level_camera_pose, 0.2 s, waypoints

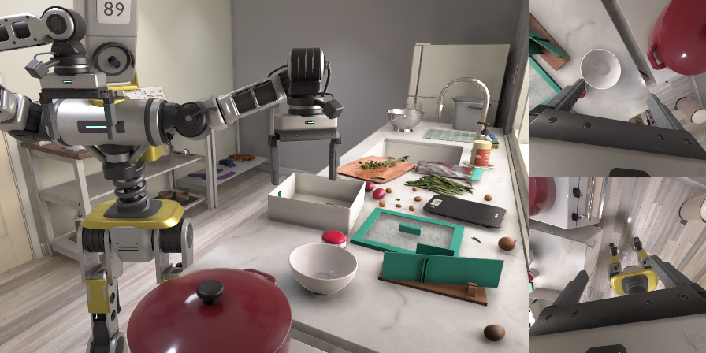R -379 161 744, 0 100 0, -100 0 2, 110. L 77 233 674, 1 99 -10, -97 -2 -25, 110. Base. Camera 504, 0 33 95, 100 0 0
R405540436500600500400500502110 L519558419501599490403498475110 B500500500

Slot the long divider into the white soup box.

L530560418503599485409497459110
